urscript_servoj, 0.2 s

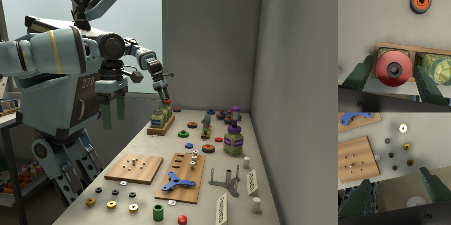R joints 126 77 -100 118 -82 95 -139, 388 -392 266, -1 1 -100, 0 -100 -1, 80. L joints 46 98 -51 138 63 -55 47, 339 396 138, 34 -3 -94, -8 -100 1, 68. Torso joints 473. Base. Camera 706 -1026 494, -23 93 -28, 97 24 0
servoj([2.1940, 1.3441, -1.7370, 2.0514, -1.4299, 1.6644, -2.4324]) # right
rq_move(70) # right
servoj([0.8062, 1.7102, -0.8866, 2.4082, 1.0954, -0.9674, 0.8285]) # left
rq_move(97) # left
set_torso([0.473])
set_base([0.000, 0.000, 0.0000])

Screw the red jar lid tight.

servoj([0.8056, 1.7079, -0.8855, 2.4098, 1.0869, -0.9754, 0.8355]) # left
set_base([0.000, 0.000, -0.0003])
